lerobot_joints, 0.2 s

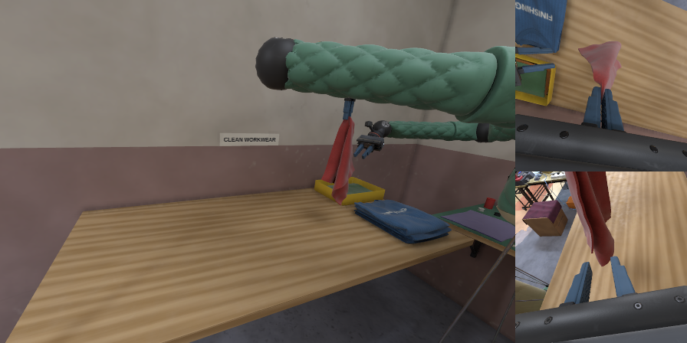R joints 77 40 -87 108 122 -48 -57, 687 48 334, -22 80 -56, 96 27 0, 29. L joints 97 51 -82 119 100 -99 -106, 662 192 505, 0 0 -100, -8 100 0, 4. Torso joints 833. Base. Camera -80 924 531, 87 -40 -28, -40 -91 7
{"right_j1.pos": 76.6, "right_j2.pos": 40.4, "right_j3.pos": -86.6, "right_j4.pos": 107.7, "right_j5.pos": 122.1, "right_j6.pos": -47.9, "right_j7.pos": -57.0, "right_grip.pos": 26, "left_j1.pos": 96.7, "left_j2.pos": 50.7, "left_j3.pos": -81.9, "left_j4.pos": 118.7, "left_j5.pos": 99.6, "left_j6.pos": -99.2, "left_j7.pos": -106.1, "left_grip.pos": 4, "t1.pos": 832.6, "forward.pos": 0.0, "left.pos": 0.0, "turn_left.pos": 0.0}

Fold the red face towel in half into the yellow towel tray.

{"right_j1.pos": 76.6, "right_j2.pos": 40.4, "right_j3.pos": -86.6, "right_j4.pos": 107.7, "right_j5.pos": 122.1, "right_j6.pos": -47.9, "right_j7.pos": -57.0, "right_grip.pos": 26, "left_j1.pos": 96.7, "left_j2.pos": 50.7, "left_j3.pos": -81.8, "left_j4.pos": 118.7, "left_j5.pos": 99.7, "left_j6.pos": -99.2, "left_j7.pos": -106.3, "left_grip.pos": 2, "t1.pos": 832.6, "forward.pos": 0.0, "left.pos": 0.1, "turn_left.pos": 0.0}
